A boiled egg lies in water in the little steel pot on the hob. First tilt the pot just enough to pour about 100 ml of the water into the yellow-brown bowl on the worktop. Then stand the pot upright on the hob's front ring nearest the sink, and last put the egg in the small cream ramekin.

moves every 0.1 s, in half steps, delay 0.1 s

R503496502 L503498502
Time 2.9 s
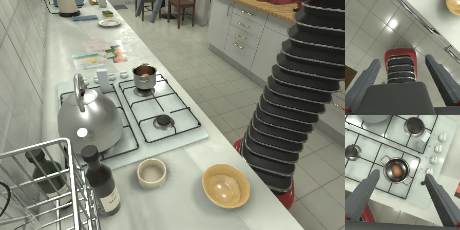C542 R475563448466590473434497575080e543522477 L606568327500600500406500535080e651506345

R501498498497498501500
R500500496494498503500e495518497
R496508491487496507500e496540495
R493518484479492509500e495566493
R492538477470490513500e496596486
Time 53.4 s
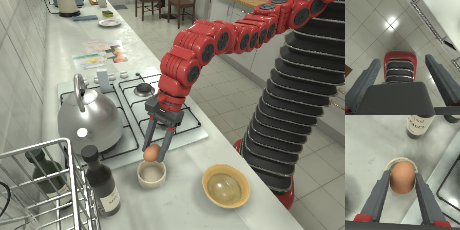C542 R489617331473590465421499561041e543557391 L620583314500600500403500522080e663518339

R503550502e497550498 L503550502e497554498
R503534502e497538498 L503534502e497542498
Re497518496
hold
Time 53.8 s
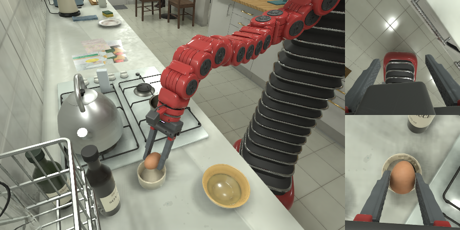C542 R489626331473590465421499561041e543566391 L620591314500600500403500522080e663527339

hold
hold
hold
hold
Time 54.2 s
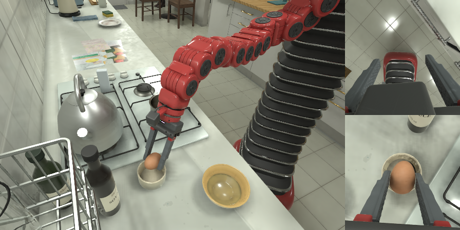C542 R489626331473590465421499561041e543567391 L620591314500600500403500522080e663528339

R499506497500498500500
R498514495
R498526492
R498530492498500499500
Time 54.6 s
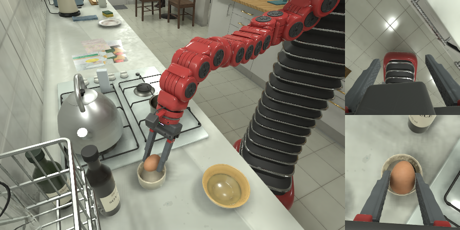C542 R489627331473590465420499560041e542566391 L620591314500600500403500522080e663528339

R498534495
R499532497
R501528498
R502526501
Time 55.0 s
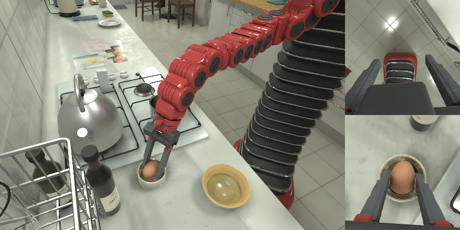C542 R488633329474590465420500560041e541566389 L620591314500600500403500522080e663528339

R504520500
R502512501
hold
R503500502500500500503
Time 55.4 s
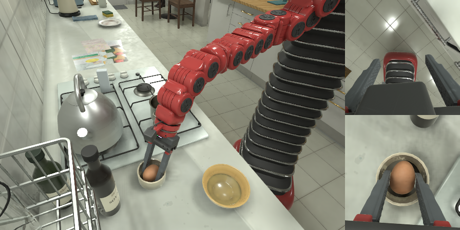C542 R488637329474590465420500560041e541567389 L620591314500600500403500522080e663528339

hold
hold
hold
hold
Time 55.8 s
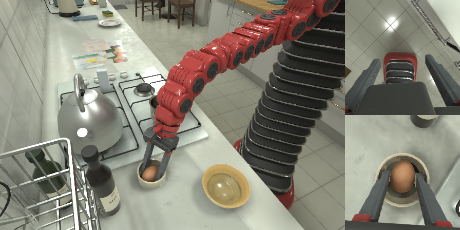C542 R488637329474590465420501560044e541567388 L620591314500600500403500522080e663528339

hold
hold
hold
R507498504
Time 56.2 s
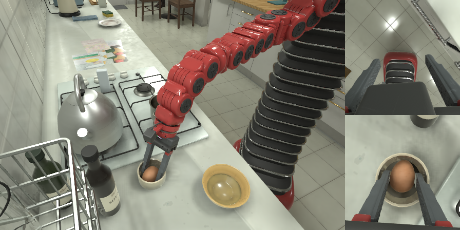C542 R488637329474590465420501560044e541567388 L620591314500600500403500522080e663528339

hold
hold
hold
hold
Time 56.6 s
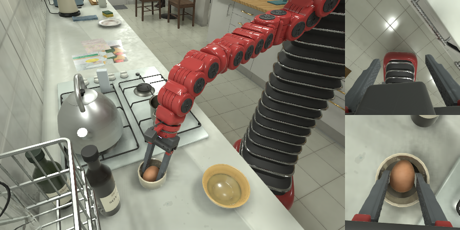C542 R488637329474590465420500560044e541567388 L620591314500600500403500522080e663528339

R503498502500500500504
hold
R503498502500500500497
hold
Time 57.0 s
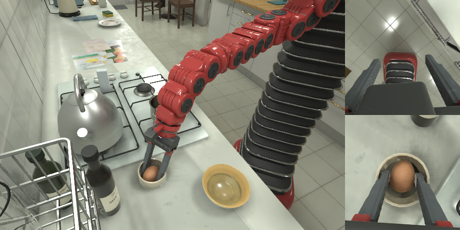C542 R488637329474590465420500560045e541567388 L620591314500600500403500522080e663528339

hold
hold
R503494502
R505486503e505506498
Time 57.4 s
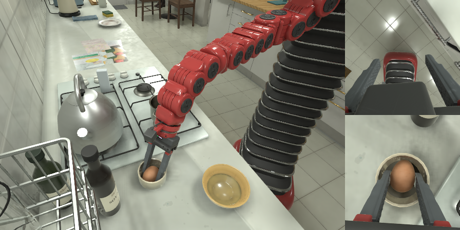C542 R488638329474590465420501560042e541567388 L620591314500600500403500522080e663528339

R507472504e509514500
R510454510499500502500e516530504
R516442516499500502528
R522436526494500506500e530538517
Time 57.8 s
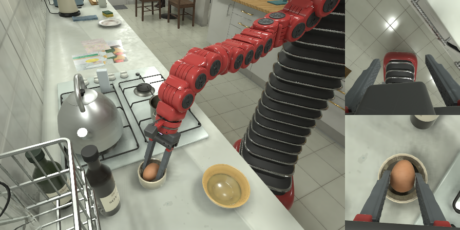C542 R489633330474590465420500560042e542570389 L620591314500600500403500522080e663528339

R526432531491500508500e540536523
R530428537486500513500e554536526
R537422541480500516500e575532522
R538416547476500519500e594522516 L502498501
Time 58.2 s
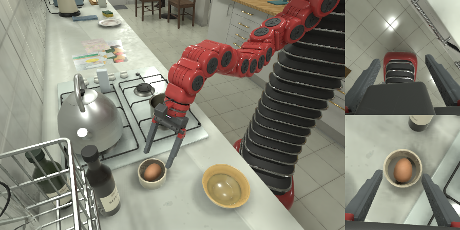C542 R493622335469586460420499560070e549577392 L620591314500600500403500522080e662528339

R533424544475500516500e585516509
R524442534481500513500e560508499
R513466521e530506496
L502498501
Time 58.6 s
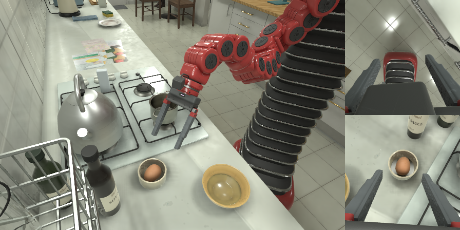C542 R498612341462577449420500560070e563581394 L620591314500600500402500522080e662529339

hold
R502496501500500500500
L503498502
hold
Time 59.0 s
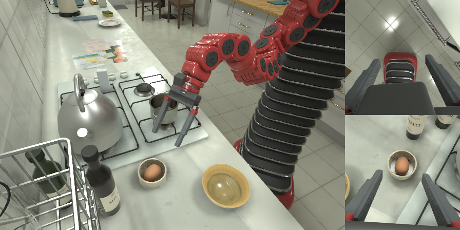C542 R498611342461577449420500560070e565581394 L620591314500600500403500522080e662529339

hold
hold
R501498498
hold
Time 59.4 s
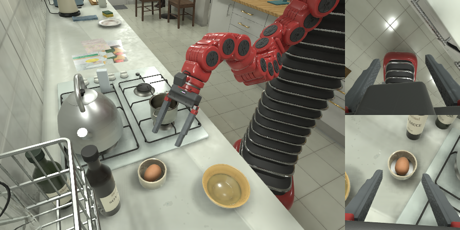C542 R498611342461577449420500560070e565581394 L620591314500600500403500522080e662529339

hold
hold
hold
hold
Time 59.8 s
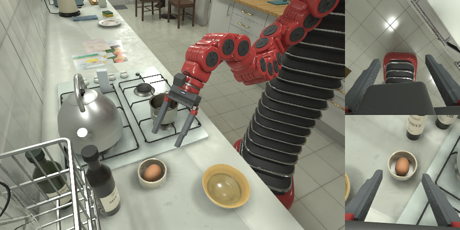C542 R498611342461577449420500560070e565581394 L620591314500600500403500522080e662529339

hold
hold
hold
hold
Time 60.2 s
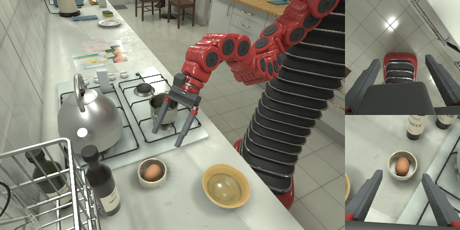C542 R498611342461577449420500560070e565581394 L620591314500600500403500522080e662529339

hold
hold
hold
hold
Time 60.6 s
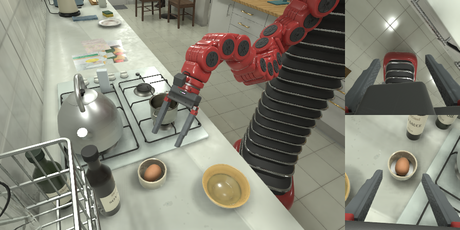C542 R498611342461577449420500560070e565581394 L620591314500600500403500522080e662529339

hold
hold
hold
hold
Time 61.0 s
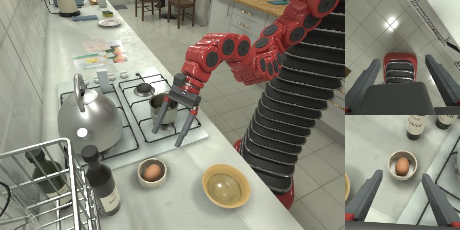C542 R498611342461577449420500560070e565581394 L620591314500600500403500522080e662529339

done
